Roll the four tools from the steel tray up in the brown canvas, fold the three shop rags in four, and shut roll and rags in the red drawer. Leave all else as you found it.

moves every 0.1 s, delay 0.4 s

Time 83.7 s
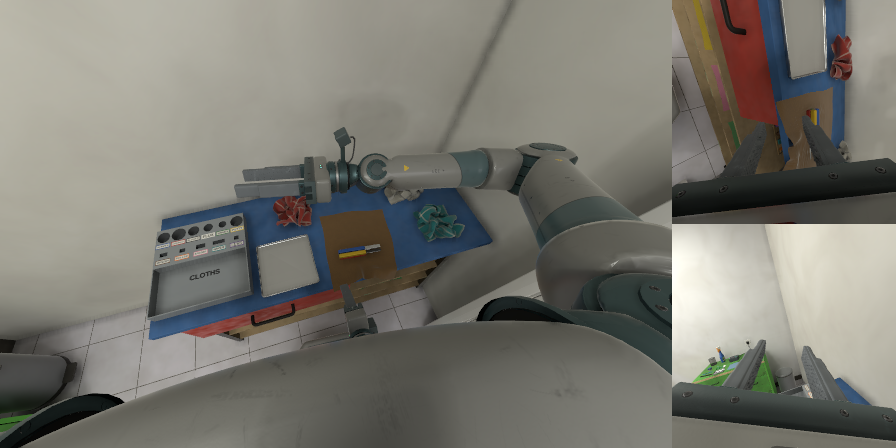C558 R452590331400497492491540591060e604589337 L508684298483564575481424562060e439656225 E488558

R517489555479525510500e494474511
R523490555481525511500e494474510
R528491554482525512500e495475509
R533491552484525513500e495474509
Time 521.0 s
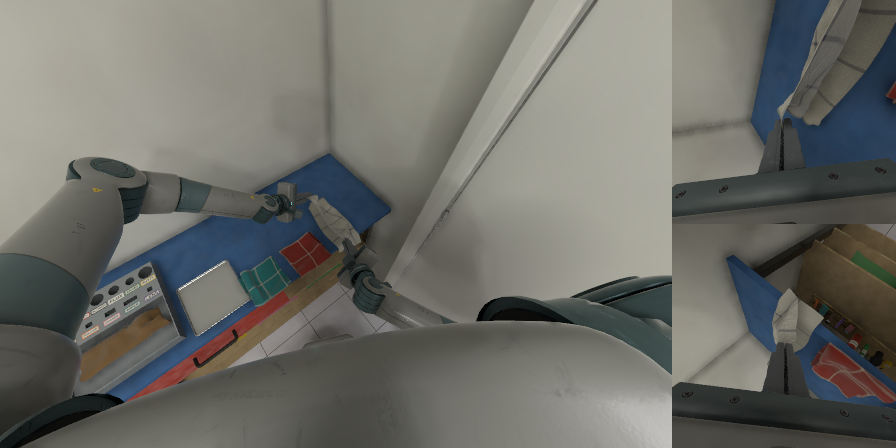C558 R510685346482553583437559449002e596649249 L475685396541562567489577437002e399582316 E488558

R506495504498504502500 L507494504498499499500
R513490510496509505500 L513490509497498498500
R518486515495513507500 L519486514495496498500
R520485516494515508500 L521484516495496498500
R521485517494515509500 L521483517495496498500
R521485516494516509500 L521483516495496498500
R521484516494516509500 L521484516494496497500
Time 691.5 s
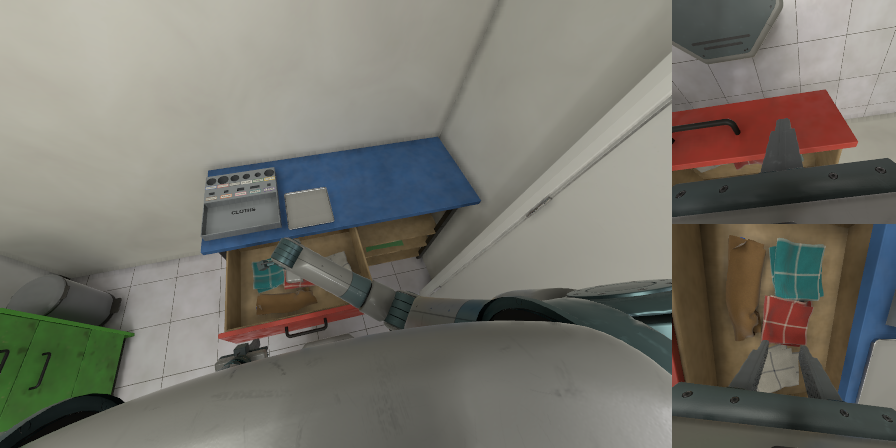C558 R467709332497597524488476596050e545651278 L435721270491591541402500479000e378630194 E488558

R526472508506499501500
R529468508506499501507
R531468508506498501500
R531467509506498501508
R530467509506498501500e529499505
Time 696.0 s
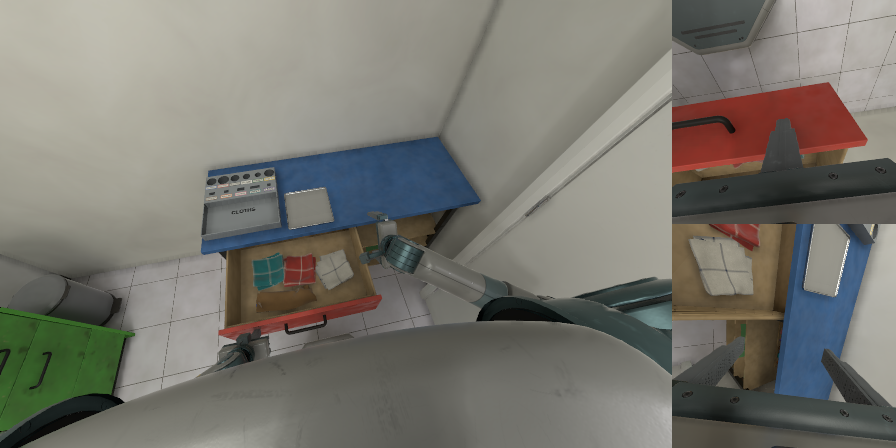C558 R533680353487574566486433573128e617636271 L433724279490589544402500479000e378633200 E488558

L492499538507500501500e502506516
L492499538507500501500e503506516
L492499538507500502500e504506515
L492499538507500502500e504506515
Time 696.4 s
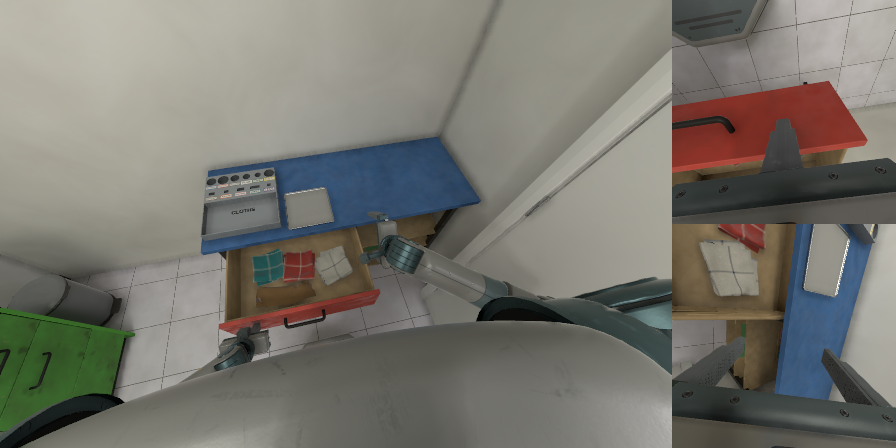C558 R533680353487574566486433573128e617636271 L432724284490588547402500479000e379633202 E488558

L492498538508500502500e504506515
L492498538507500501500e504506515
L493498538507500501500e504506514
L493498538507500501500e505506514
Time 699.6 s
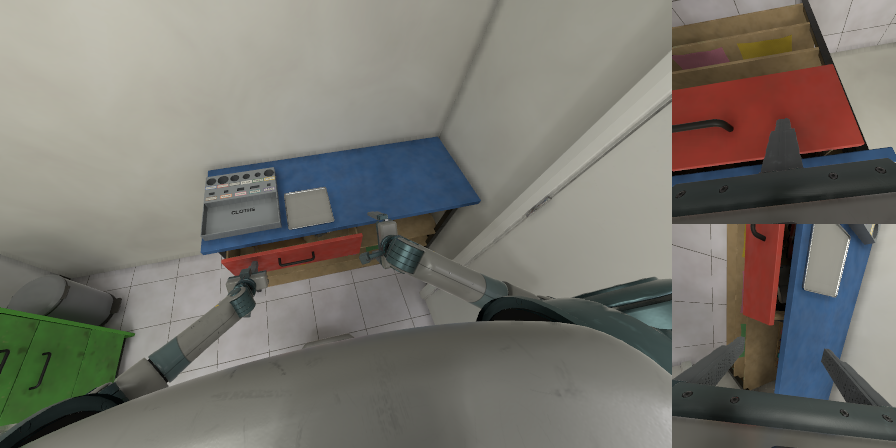C558 R533680353487574566486433573128e617636271 L419725342484567573402500479000e389643229 E488558

hold
hold
L500495509503500500500
hold
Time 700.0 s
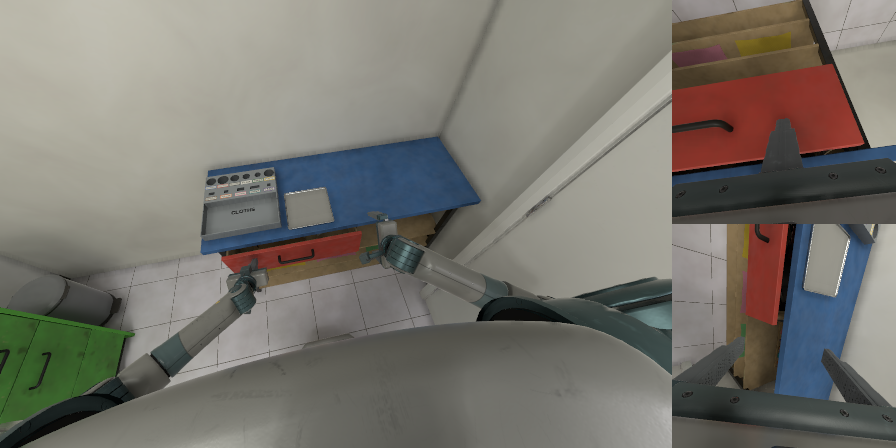C558 R533680353487574566486433573128e617636271 L419725345484566573402499479000e389643231 E488558

hold
L500495508
L500495508
L500495509
L499495511
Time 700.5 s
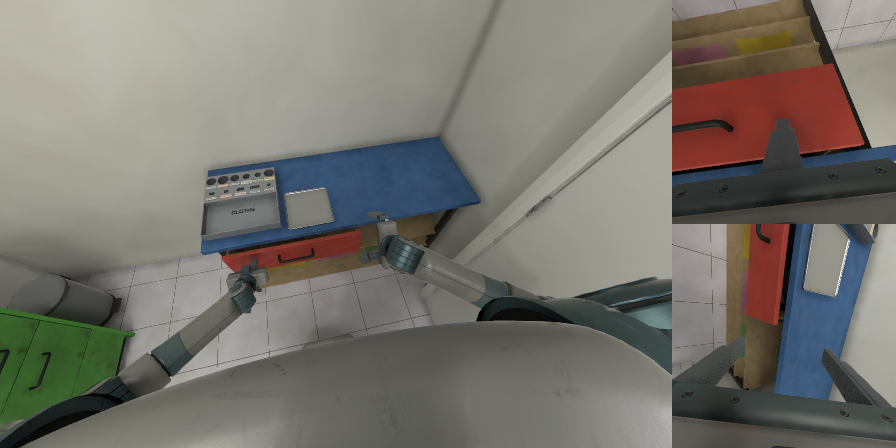C558 R533680353487574566486433573128e617636271 L419725346484566574402499479000e390643231 E488558

L499495512
L499495513
L499495513
L499495513
L499495513
L499495513
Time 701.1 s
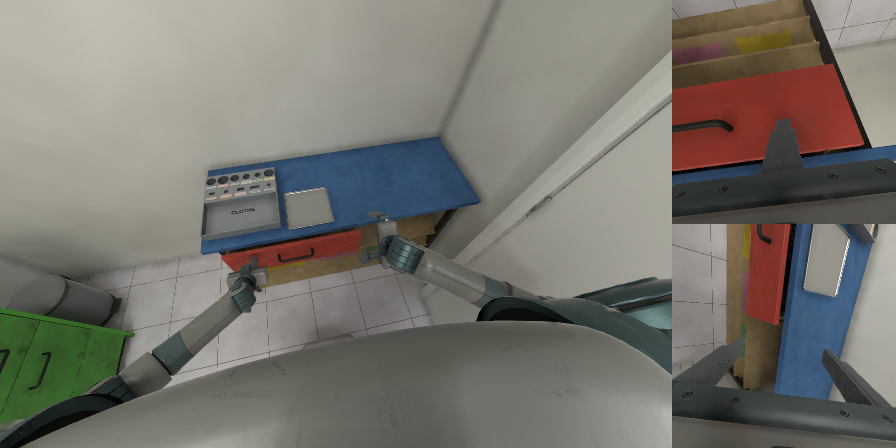C558 R533680353487574566486433573128e617636271 L418725346484566574402500479000e390643232 E488558

L499495513
L499495513
L499495513
L499495513
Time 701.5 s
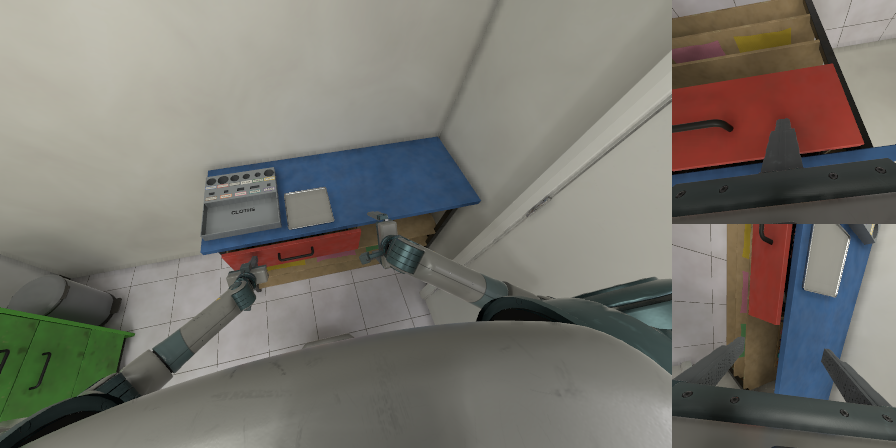C558 R533680353487574566486433573128e617636271 L418725348484566574402500479000e390643233 E488558

L499495513
L499495513
L499494513
L499494513
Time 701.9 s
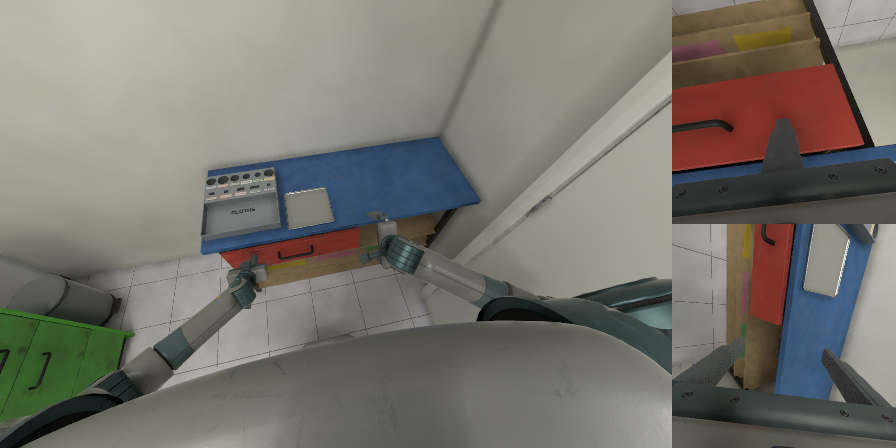C558 R533680353487574566486433573128e617636271 L418725349484566574402500479000e390643234 E488558

L499494513
L499494513
L499494513
L499494513
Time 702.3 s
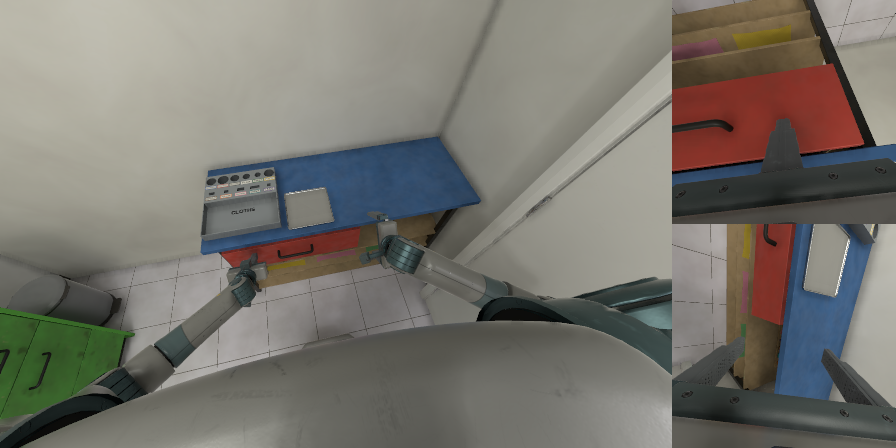C558 R533680352487574566486433573128e617636271 L418725351484566574402500479000e391643235 E488558

L499494514
L499494514
L499494514
L499494513
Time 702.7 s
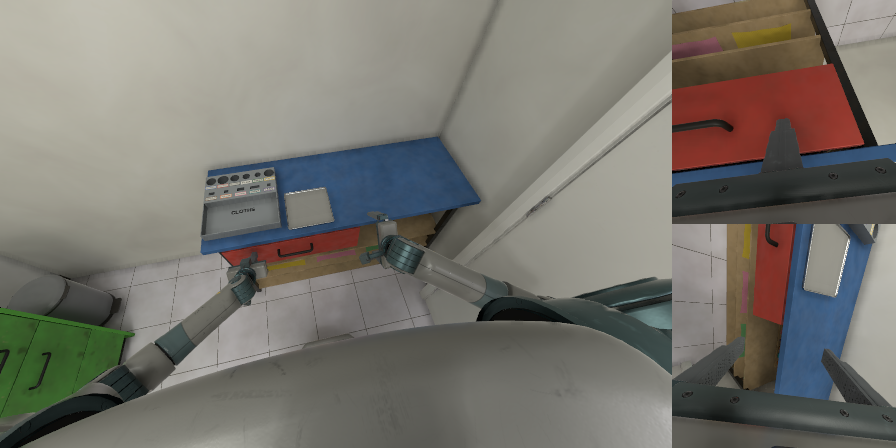C558 R533680352487574566486433573128e617636271 L417725352484566574402500479000e391643236 E488558

L499494513
L499494513
L499494513
L499494514
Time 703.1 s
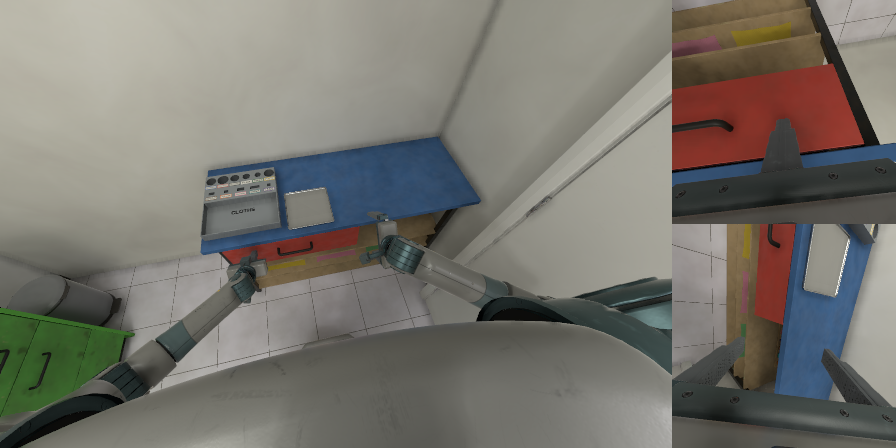C558 R533680352487574566486433573128e617636271 L417725354484566574402500479000e391643238 E488558

L498494515
L498494516
L498494518
L497494519
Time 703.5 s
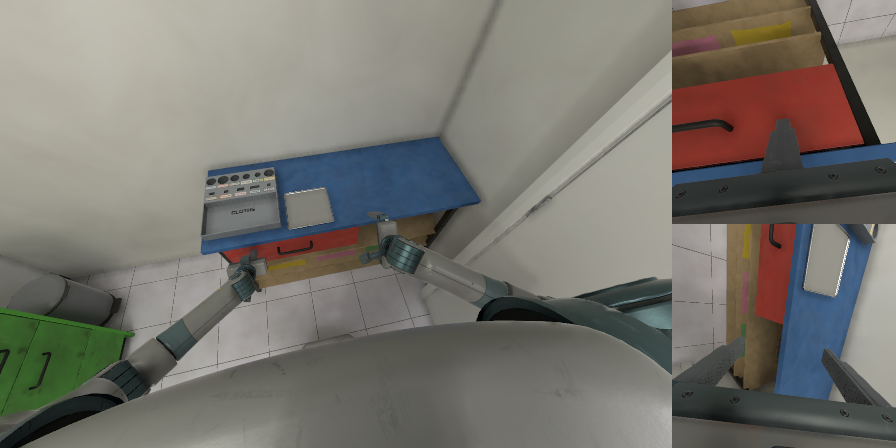C558 R533680353487574566486433573128e617636271 L417725355484566573402500479000e391643239 E488558

L500500500500500500500
hold
hold
hold
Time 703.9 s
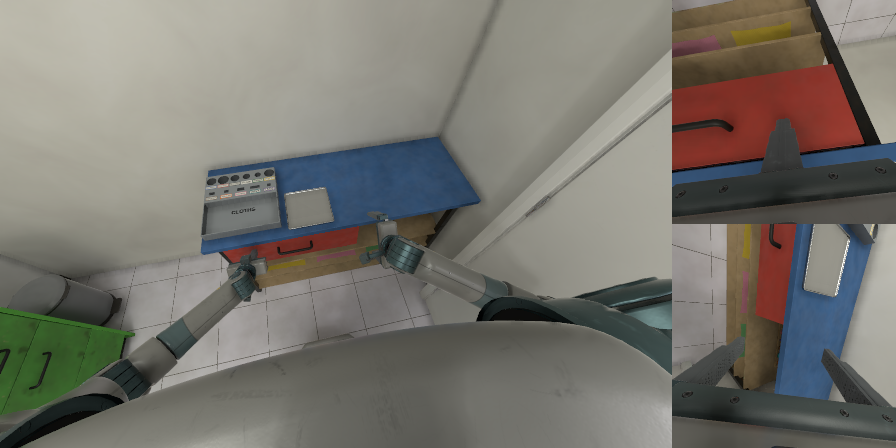C558 R533680353487574566486433573128e617636271 L417725355484566573402500479000e391643240 E488558

hold
hold
L501498496501500500510
L502496490500500500508
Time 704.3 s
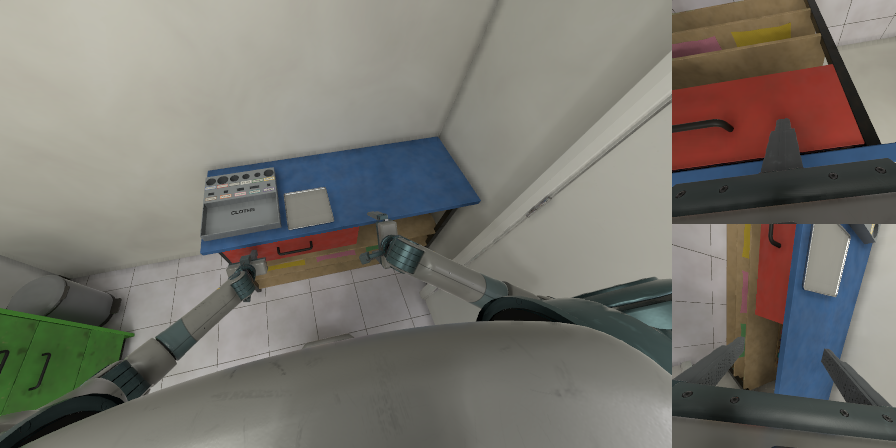C558 R533681352487574566486433573128e617636270 L417725354484567573402499479000e391643238 E488558

L504495484
L504494481500500499504
L504495480
L503493481500501499520e492497487
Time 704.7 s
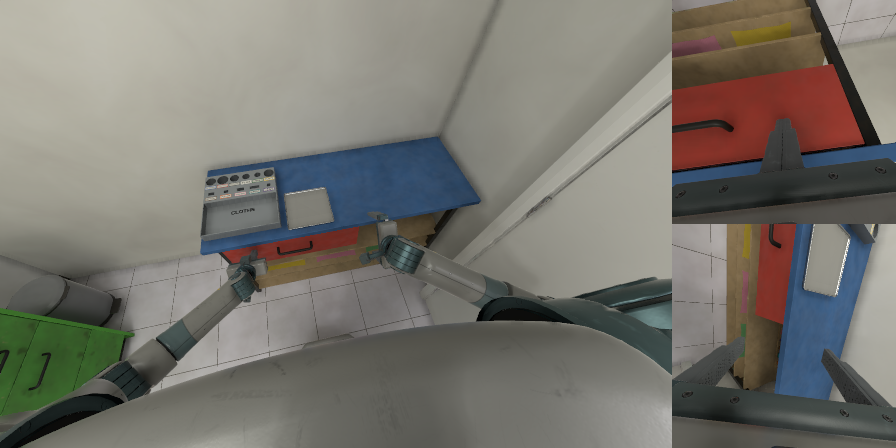C558 R533680352487574566486433573128e617636270 L417725354484566573402500479010e391643238 E488558

L504490478e489495486
L504484477499500500520
L505480475499500500500
L505478473499500500520
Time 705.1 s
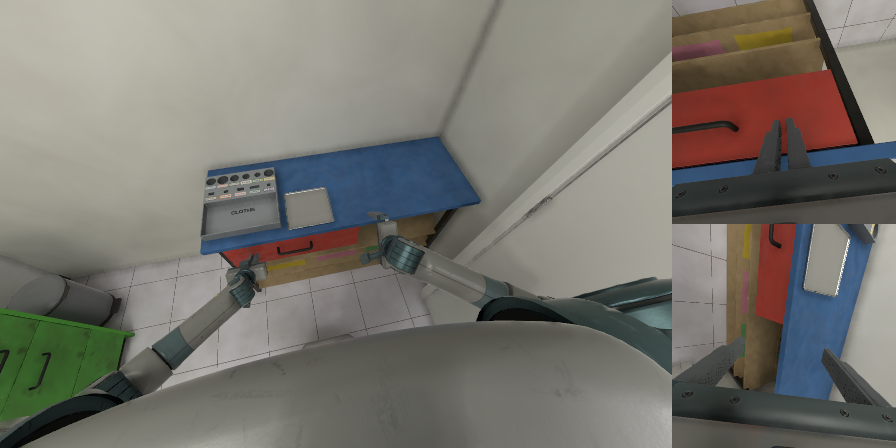C558 R533680352487574566486433573128e617636270 L418724348484566573402500479024e390643233 E488558

L506478473499500500500
L505477473499500500520
L505477474498500500500
L504477474498500500513e486490486
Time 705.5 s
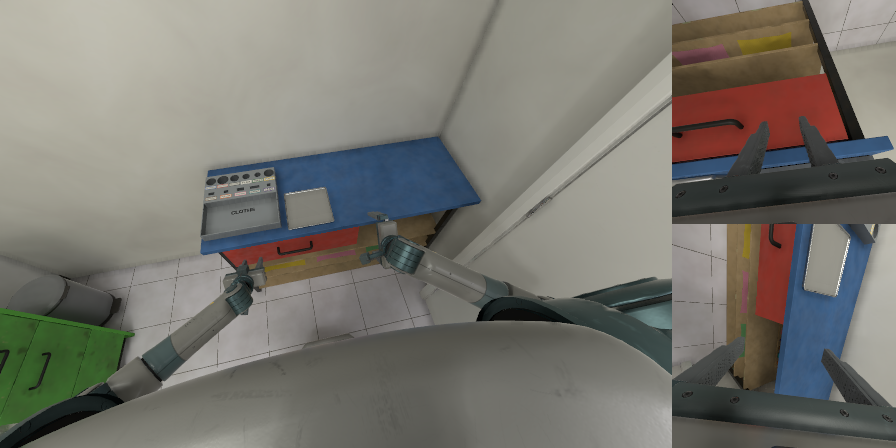C558 R533680352487574566486433573128e618636270 L419719341485567572402500479064e386641228 E488558

L504478476e486490487
L504478478499500499512
L503478480
L503478480499500500513
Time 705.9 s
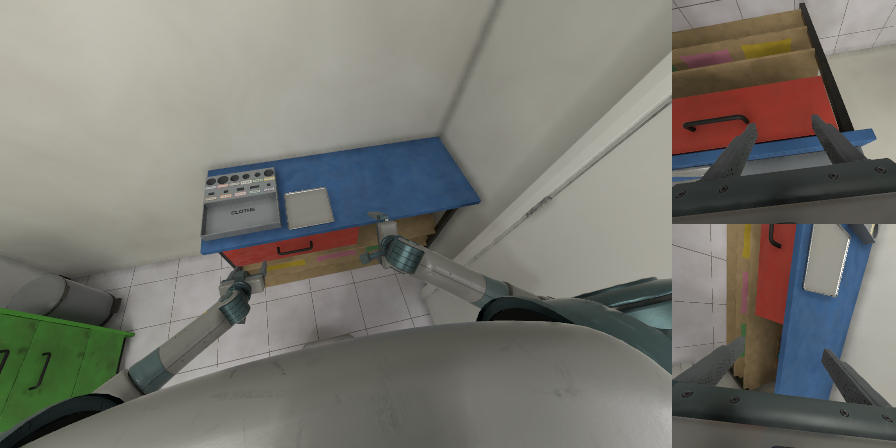C558 R533680352487574566486433573128e617636270 L421712333485568571402500479102e383639222 E488558

L503478480499500500500
L503479481
L502484486
hold
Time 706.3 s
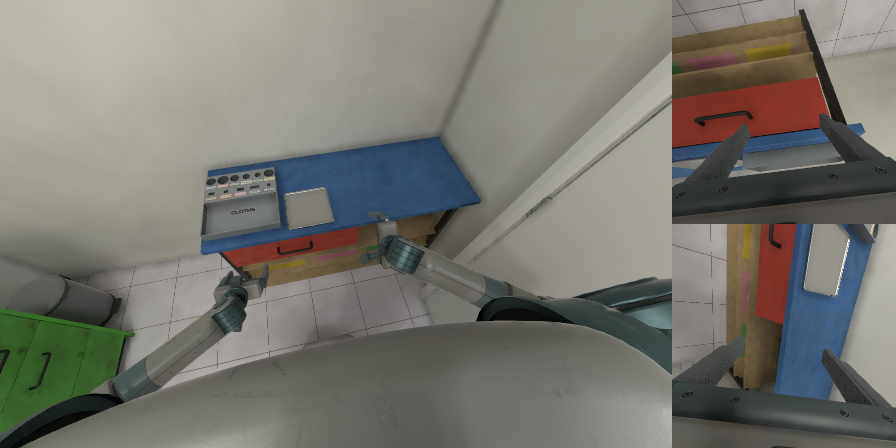C558 R533680352487574566486433573128e617636270 L422706327485570570402500479127e379636218 E488558

hold
hold
hold
hold
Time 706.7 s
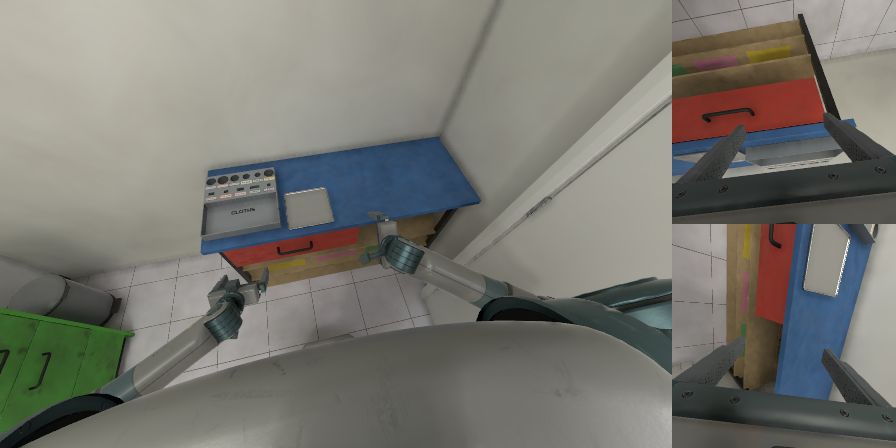C558 R533680352487574566486433573128e617636270 L423700322485570570402500479128e376634215 E488558

hold
hold
hold
hold
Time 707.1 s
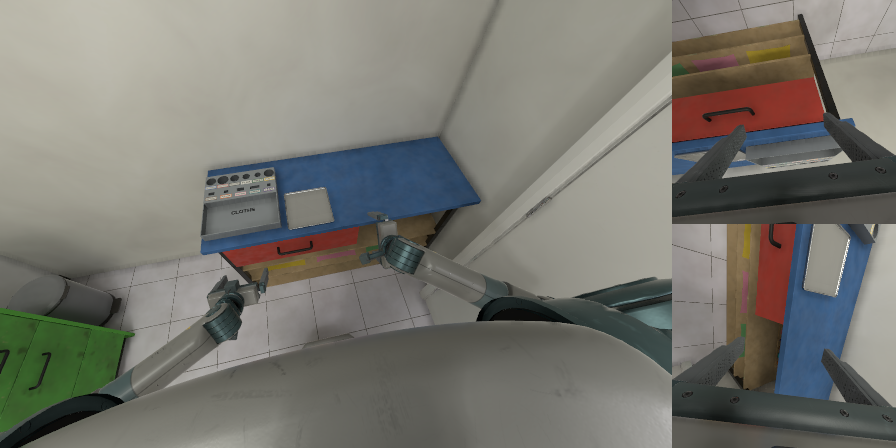C558 R533680352487574566486433573128e617636270 L423700321485570570402500479128e376633214 E488558

hold
hold
hold
hold
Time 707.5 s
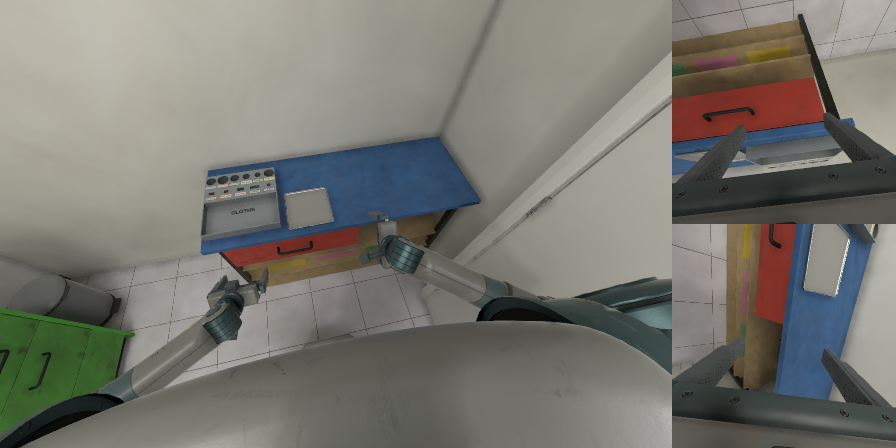C558 R533680352487574566486433573128e617636270 L423700321485570570402500479128e376633214 E488558

done
